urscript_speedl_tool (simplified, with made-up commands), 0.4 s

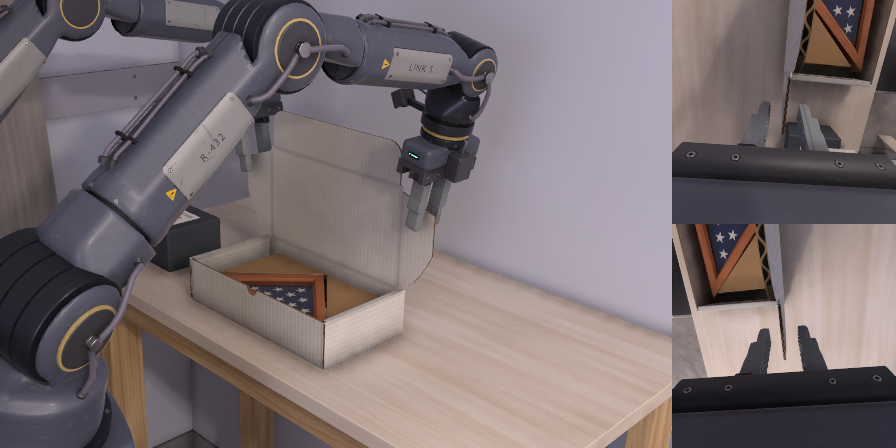R 131 407 1138, -14 98 15, 70 0 71, 30. L -123 409 1395, 14 98 -14, -71 0 -71, 30. Base. Camera 598, 1 35 94, 100 -2 0

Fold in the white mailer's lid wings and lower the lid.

right: speedl(in_tool([-0.002, 0.000, 0.000, 0.00, 0.00, 0.00]), a=5)
right: rq_move(254)
left: speedl(in_tool([0.000, 0.000, 0.000, 0.00, 0.00, 0.00]), a=5)
left: rq_move(255)
set_base([0.000, 0.000, 0.000])
